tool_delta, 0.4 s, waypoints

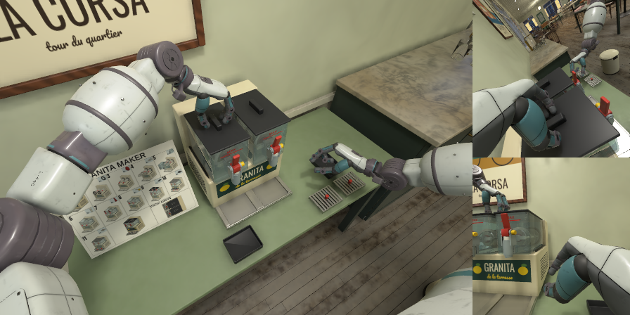R 295 710 575, -74 66 11, -29 -47 83, 9, tips 21 38 153, 23 80 155, 9 54 93. L -76 490 587, 0 100 3, -86 1 -50, 40, tips 22 -25 154, 34 -86 154, 9 -86 155. Base. Camera 869, -2 75 66, 100 2 0

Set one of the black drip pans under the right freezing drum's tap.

R500500500t500500500i500499500m500500500 L500500460500500500496t500496500i500500500m500500500 B500500500
